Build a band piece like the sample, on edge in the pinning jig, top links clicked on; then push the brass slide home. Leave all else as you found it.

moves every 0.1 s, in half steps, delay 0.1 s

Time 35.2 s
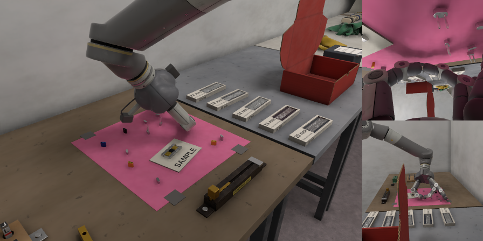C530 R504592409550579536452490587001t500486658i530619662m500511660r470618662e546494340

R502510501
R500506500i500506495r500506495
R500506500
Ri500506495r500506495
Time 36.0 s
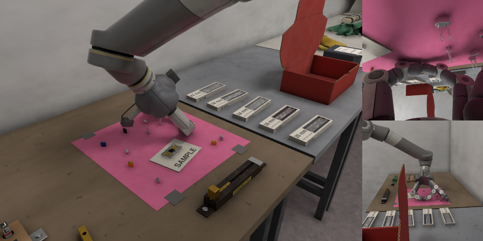C530 R504594409550579536452490587000t500487657i530625656m500509658r470625656e546495340

R502488501t500492501
R500480500i500499500
R500476500i500500499
R500482500499498502500i500502498
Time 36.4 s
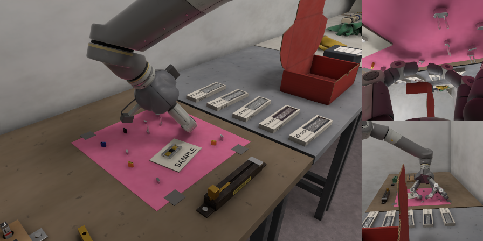C530 R504591409550579536452490587016t500480658i530623659m500519660r470625657e546494340

R503492500495498506500i500503497
R505494504489498517500i500503497
R508492506484496530500i500505496
R512492507477496543500i500503497
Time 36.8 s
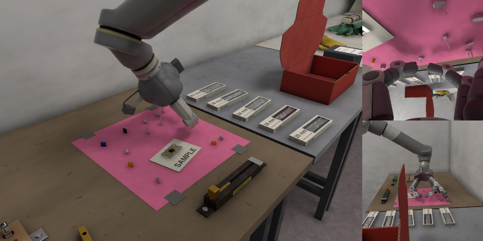C530 R504589410542585532451491587017t500479658i530620661m500519660r470625657e549487341

R513494506472494552500i500504497
R514494508471494553500
R512494507471494553500
R511498509470494550500e584442571
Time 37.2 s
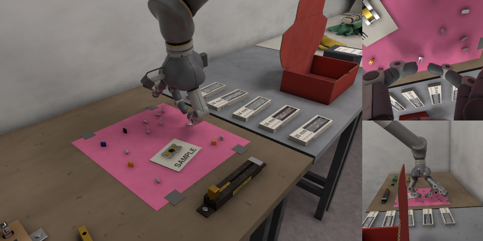C530 R506588411506599514451490586017t500479658i530625657m500519660r470625657e565466351

R511500509472494549500e573462565
R511502509473494547500e568476569
R511502509474494546500e565488576
R510504510477496538500e556498575
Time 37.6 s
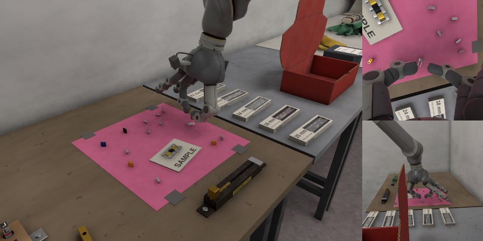C530 R507588412471595494450490586017t500479658i530624658m500519660r470625657e581457365

R507504508482498529500e548506566
R503504502488498521500e536508548
R502504501493498512500
hold
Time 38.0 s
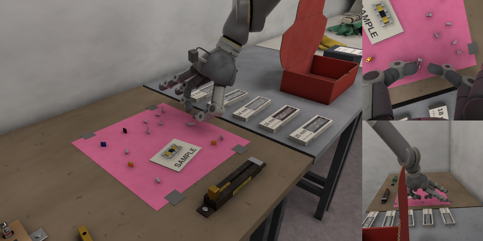C530 R508589413453587484450489586017t500479658i530624658m500519660r470625657e591457378

hold
R500500500
hold
hold
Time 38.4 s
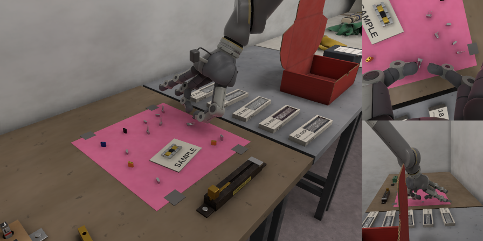C530 R508589413452586483450490586017t500479658i530624658m500519660r470625657e592458380

R501506498500502500500
R501518496
R500522497500502500500
R500520500
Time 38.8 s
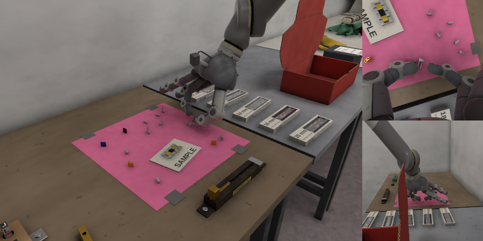C530 R508592412452586483451490586017t500479658i530624658m500519660r470625657e591458380

R502514501
R502510501
R500506500
R500506500
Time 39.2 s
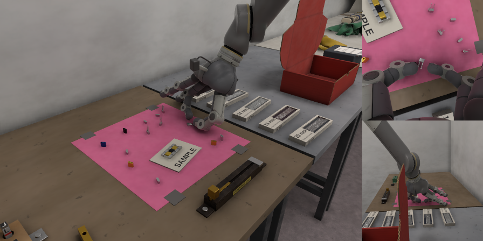C530 R508594412452586483451490587017t500479657i530624658m500519660r470625657e590460382

hold
R500506503
hold
Rt500499502
Rm500499500
Rt500503501m500495499
R499504502t500504501m500495500
Rm500495500
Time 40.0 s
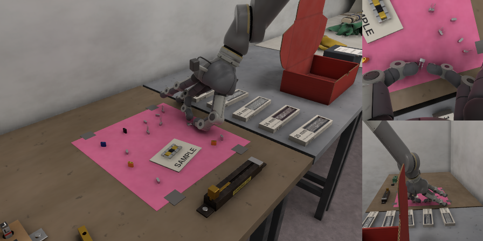C530 R508594412452586483451490587013t500480657i530624658m500517660r470625657e590460382

Rt500503501m500495500
Rt500503501m500495500
R500504503t500503501m500495500
Rt500503501m500495500
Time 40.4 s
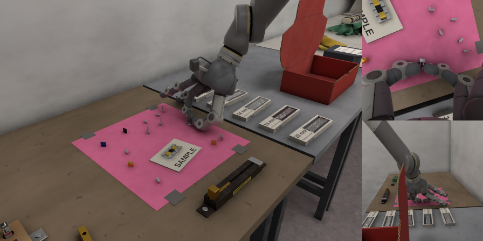C530 R508594412452586483451490587003t500484657i530624658m500511660r470625657e590460382

R500506503t500504501
Rt500500499i500500499m500497498r500499500
Rt500502498i500498502m500494495r500496503
Rt500504497i500494505m500490493r500493506
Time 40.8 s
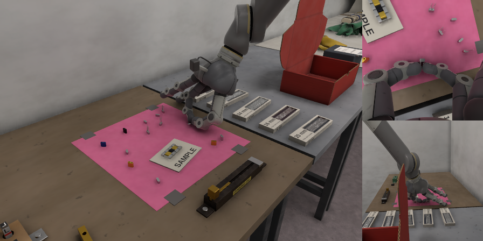C530 R508594412452586483451490587001t500486657i530622659m500509661r470623658e590460382

Ri500492506r500492506
R500500503i500491507m500490494r500492506
R502494501i500492506r500492506
R501484498i500492505r500492506
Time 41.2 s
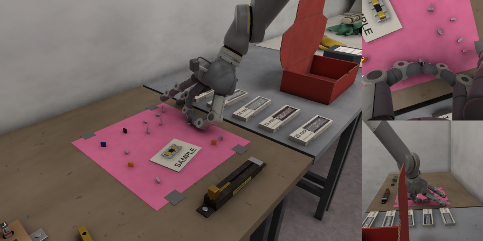C530 R508594412452586484451489587001t500485657i530613666m500509660r470617663e590460382

R500474500i500496503r500492505
R500470500t500504499i500496502m500491495r500492505
R500466500t500502500i500496502m500494497r500492505
R500472500i500499500m500495497r500492505
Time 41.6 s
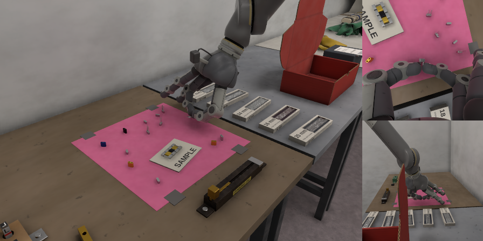C530 R509589412452586483451490587001t500485657i530606671m500509661r470607670e592457379

Ri500499500
Ri500498501r500498501
hold
Ri500502499r500503498
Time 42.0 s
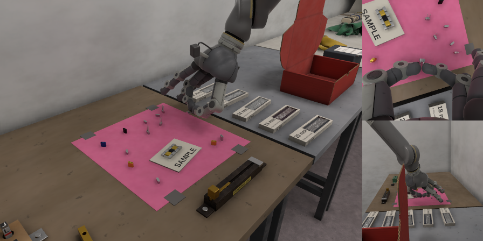C530 R508586412452586483451490587001t500485658i530604672m500509660r470601674e593456378

Ri500506496r500507496
Ri500506496
Ri500506496r500506496
Ri500506496r500506496
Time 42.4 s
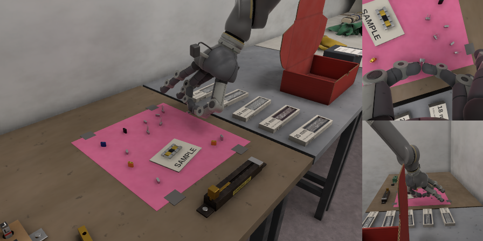C530 R508586412452586483451490587001t500485658i530609669m500509660r470607670e593456378

Ri500506496r500506496
Ri500506496r500506496
Ri500506495r500506496
hold
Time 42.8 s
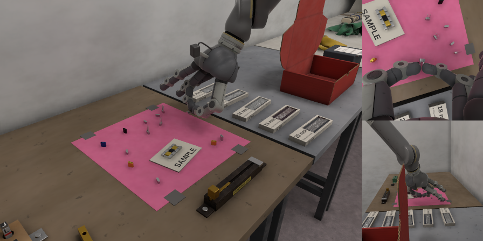C530 R508586412452586483451490587001t500485658i530616664m500509660r470614665e593456378

hold
R498498499501502498500
R498496499503502492500
R497496498509500482500
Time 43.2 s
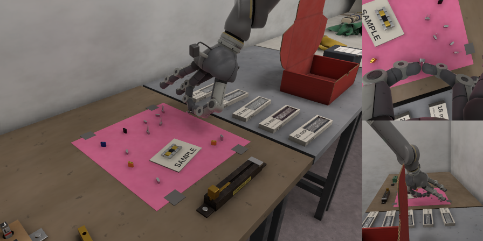C530 R508586412453587484452490587001t500485658i530619661m500509660r470617663e592455377

R494496495515502471500
R489496494519502464500e447502435
R489496494522502459500e445510441
R490498497526504454500e439520442
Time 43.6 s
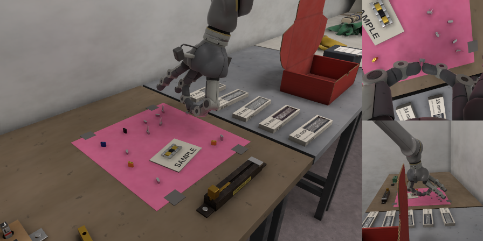C530 R507585411473596495450491586001t500485658i530619661m500509660r470617663e584455366

R488500496527504453500
R487502494528504451500
R487502494530502450500
R488502496529502447500
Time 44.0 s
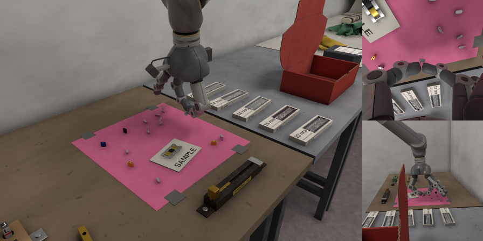C530 R506585411508599514450492586001t500485658i530619661m500508660r470617663e569462353

R489504494528502448500
R489508494528502451500
R491508495528502455500
R491508495521502463500
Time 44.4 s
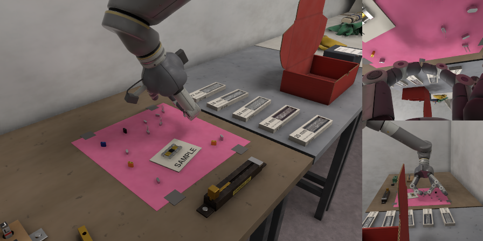C530 R504586410543584533449493586001t500485658i530619661m500508660r470617663e552481342

R495508496515500471500
R498508499509500482500
R498506499505500491500
R502510501
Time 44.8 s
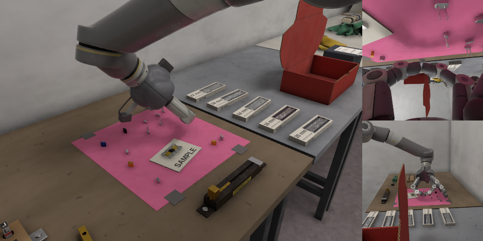C530 R503587410557572540448493585001t500485658i530619661m500508660r470617663e544498339

R502520501501500498500
R500522500
R500518500
R502512501
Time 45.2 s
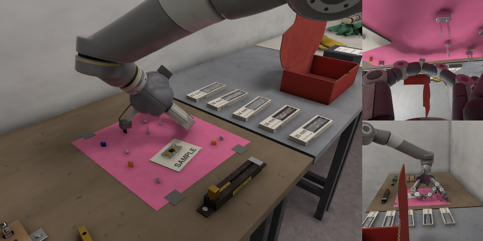C530 R503591410558571541448493585001t500485658i530619661m500508660r470617663e543502339

R500508500
hold
Ri500503498r500506495
Ri500504497
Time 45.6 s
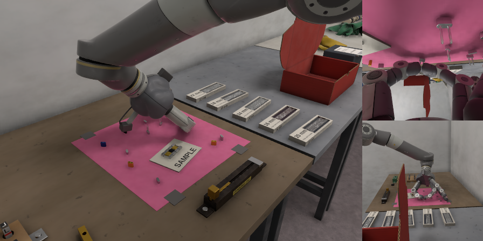C530 R503592410558571541448493585001t500485658i530619661m500508660r470617663e543503339

Ri500504496r500506495
R502500501i500505496r500505496
Rt500501500i500502499m500498499r500501499
Rt500499500i500497502m500501500r500497503
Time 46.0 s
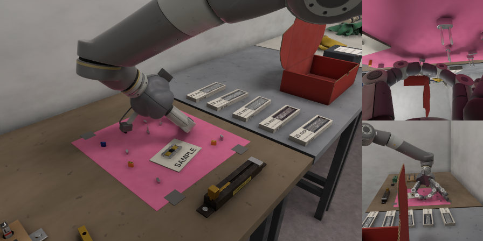C530 R503592410558571541448493585001t500485658i530626656m500508660r470625656e543503339

R500500500t500498500i500496503m500502500r500498502
Rt500494500m500509500r500501499
Rt500497500
Rr500502498
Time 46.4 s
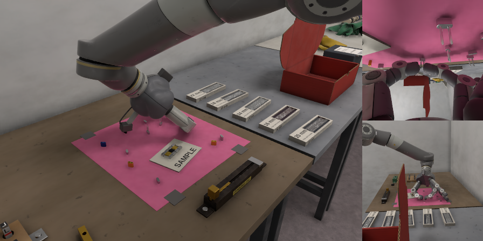C530 R503592410558571541448493585008t500481658i530623658m500513660r470622659e543503340

Rr500503497
Rr500504496
hold
Ri500500501r500505496
Rr500503497
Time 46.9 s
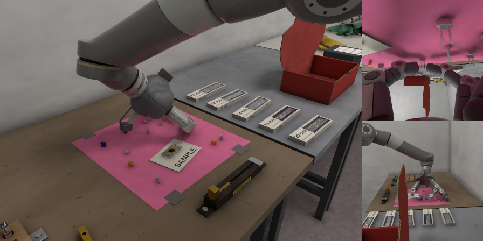C530 R503592410558571541448493585013t500481658i530623658m500517660r470622660e543503340

Ri500501499
Ri500502498
hold
hold
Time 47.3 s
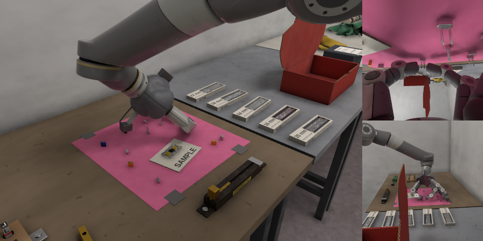C530 R503592410558571541448493585013t500481658i530625657m500517660r470624657e543503339

R500494500
R500484500i500500501
R500474500
R500466500
R500468500500498500500
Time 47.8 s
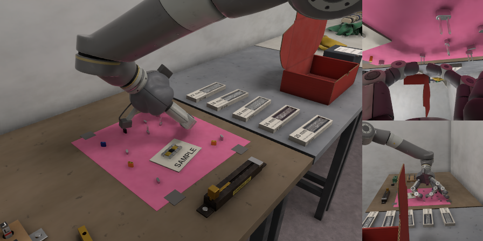C530 R503589410558571541448493585013t500481658i530626656m500517660r470624657e544501339

R502482501499496502500
R503492500496486505500
R503492500491474511500
R502490497486462517500
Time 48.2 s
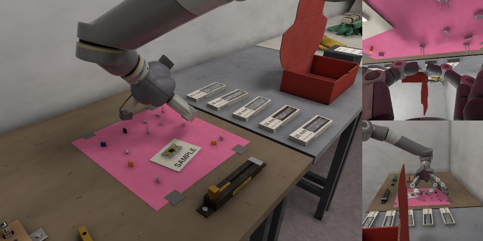C530 R503585410554572543444494582013t500481658i530624658m500517660r470624657e545495338

R504494498482452519500
R504496498478446518500
R504496498476444517500
R503498500475446516500
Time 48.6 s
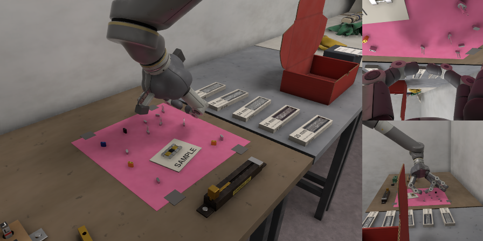C530 R504584410529584547419495559013t500481658i530624658m500517660r470624657e556473336

R502500501472446513500
R502500504471446510500
R501502506471446508500
R501504506469446504500
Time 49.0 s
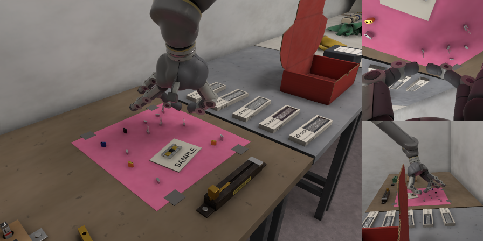C530 R504584409502594535402495521013t500481658i530624658m500517660r470624657e570459346

R499504507469446501500
R499506507471448498500
R498508506472454496500
R498510503478464495500
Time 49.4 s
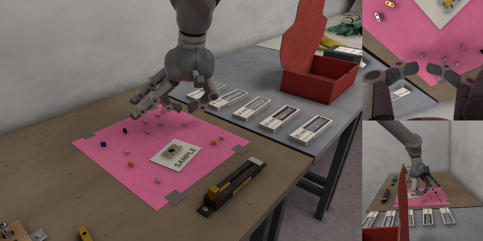C530 R503585410492599513402495481013t500481658i530624658m500517660r470624657e579457364

R499510504484472495500
R499508502490482497500
R499506502494492498500
hold
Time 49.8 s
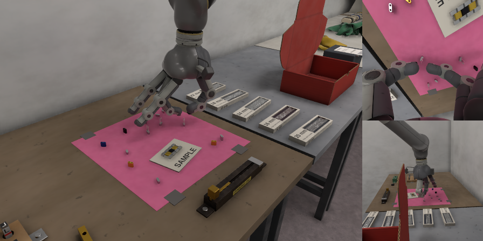C530 R503587410494600499409494460013t500481658i530624658m500517660r470624657e580462374

hold
R500510500500516500500
R499520502500532500500
R499524502500528500500
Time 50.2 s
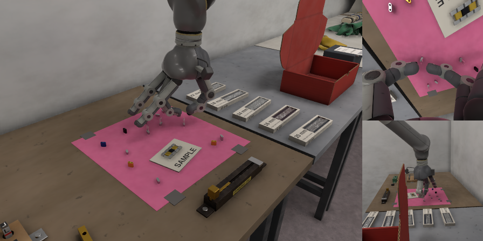C530 R503588410495600498407494463013t500481658i530624658m500517660r470624657e579463374

R500524500500516500500
R500522500500508500500
R498516499
R500510500
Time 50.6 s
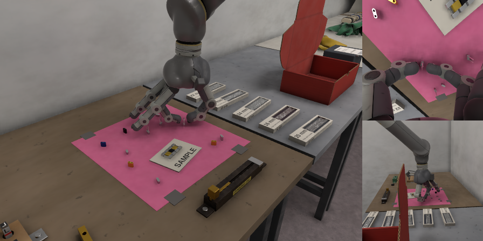C530 R503593410495600499403495478013t500481658i530624658m500517660r470624657e577465374

hold
R500502500
hold
hold
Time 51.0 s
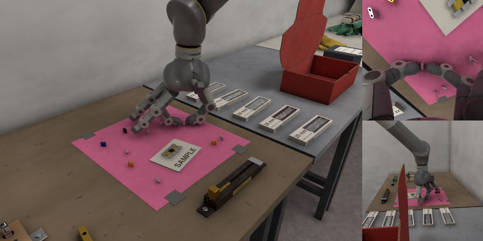C530 R503595410495600499403494478013t500481658i530624658m500517660r470624657e576466374

hold
Rt500504500m500496500
R500498500t500505500m500495500
Rt500505500m500495500
Rt500504500m500495500
Rt500504500m500495500
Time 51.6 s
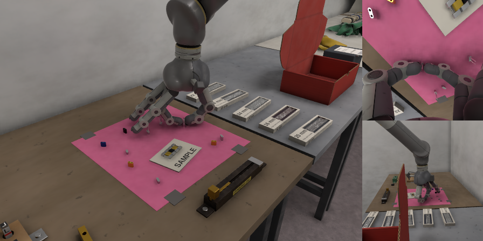C530 R503594410495600499403494478003t500485658i530624658m500512660r470624657e576466374

Rt500504500m500495500
Rt500500499m500499500
Rt500501498i500499500m500497498r500499501
R500498500t500502497i500496503m500494496r500494505
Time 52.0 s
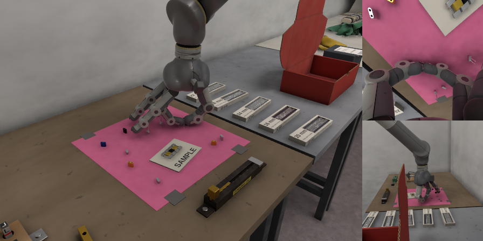C530 R503594410495600499403494478000t500487658i530624658m500509661r470624657e576466374

R500492500t500504497i500493506m500493495r500493506
R500484500i500493505r500492506
R500474500i500494504m500493496r500492506
R500466500i500495503r500492506
